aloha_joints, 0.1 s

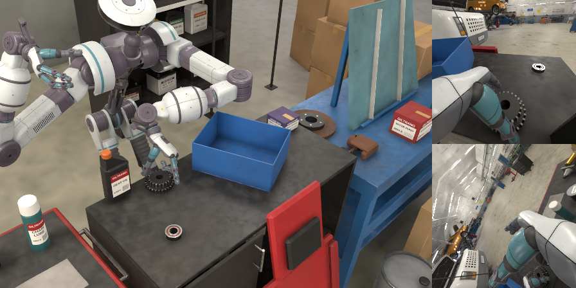R joints 41 65 61 138 -93 92 -56, 410 -428 504, 70 71 -4, 68 -69 -25, 119, tips 21 -14 152, 30 130 154, 6 130 155. L joints 111 9 -93 116 41 -97 143, 610 -234 41, 22 -42 -88, -88 -48 1, 85, tips 22 14 152, 21 -130 153, 8 -54 93. Torso joints 470. Camera 1730 -1017 1217, -58 56 -60, 68 74 3
[1.933, 0.165, -1.627, 2.017, 0.721, -1.696, 2.487, 0.72, 0.022, 0.014, 0.152, 0.021, -0.130, 0.153, 0.008, -0.054, 0.093, 0.710, 1.126, 1.061, 2.410, -1.616, 1.605, -0.976, 1.00, 0.021, -0.014, 0.152, 0.030, 0.130, 0.154, 0.006, 0.130, 0.155, 0.470]

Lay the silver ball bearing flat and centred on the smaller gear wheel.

[1.957, 0.155, -1.591, 1.988, 0.755, -1.704, 2.459, 0.64, 0.022, 0.006, 0.153, 0.021, -0.123, 0.155, 0.008, -0.054, 0.093, 0.711, 1.127, 1.061, 2.409, -1.615, 1.605, -0.976, 1.00, 0.021, -0.014, 0.152, 0.030, 0.130, 0.154, 0.006, 0.130, 0.155, 0.470]
